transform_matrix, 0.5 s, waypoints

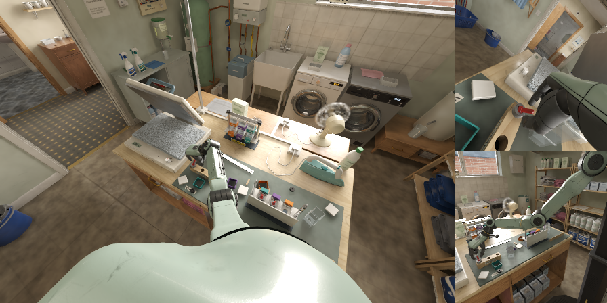R 500 550 95, 4 12 -99, -9 99 12, 15, tips 20 32 149, 20 81 150, 8 52 90, -13 48 80. Base. Camera 95 41 944, 54 33 -78, 53 -85 0
matrix: -0.995 -0.091 0.045 0.500 -0.085 0.989 0.121 0.550 -0.055 0.116 -0.992 0.095; gripper: 0.015; thumb: 0.020 0.032 0.149; index: 0.020 0.081 0.150; middle: 0.008 0.052 0.090; ring: -0.013 0.048 0.080
base: 0.000 0.000 0.000

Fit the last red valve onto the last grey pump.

matrix: -0.995 -0.091 0.046 0.500 -0.085 0.989 0.121 0.549 -0.056 0.116 -0.992 0.093; gripper: 0.009; thumb: 0.020 0.037 0.149; index: 0.021 0.076 0.150
